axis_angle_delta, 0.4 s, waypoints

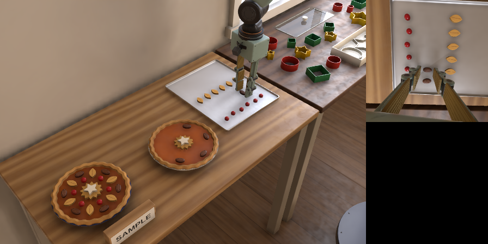R 263 -717 31, 0 0 -100, -11 -99 0, 43. Camera 1292 67 998, -49 -55 -67, -74 67 -1

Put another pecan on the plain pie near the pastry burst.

position: 0.0 0.0 -0.1; rotation: -0.94 -0.34 -0.06 0.1; gripper: 2.8
